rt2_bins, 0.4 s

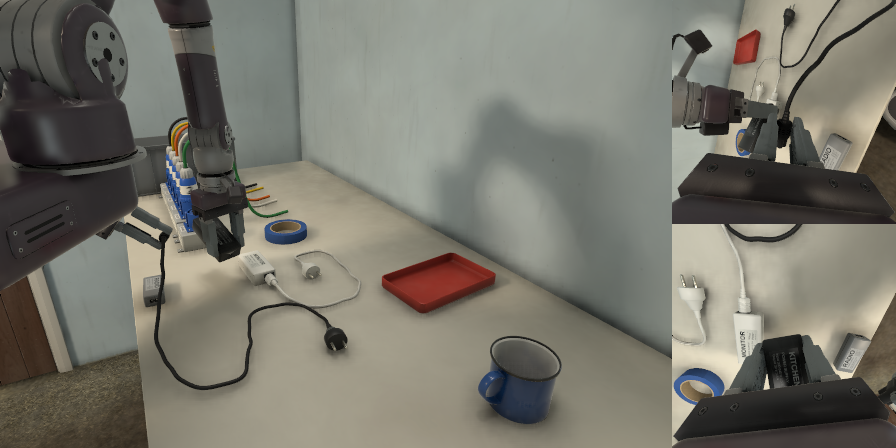R 385 -197 98, 2 -1 -100, -80 60 -2, 50. L 308 -108 147, 23 -75 -62, -46 48 -75, 21. Camera -364 -538 465, 91 14 -38, 15 -99 -1

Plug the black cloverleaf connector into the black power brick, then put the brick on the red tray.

0 133 111 133 116 102 179 148 125 107 138 85 139 115 255
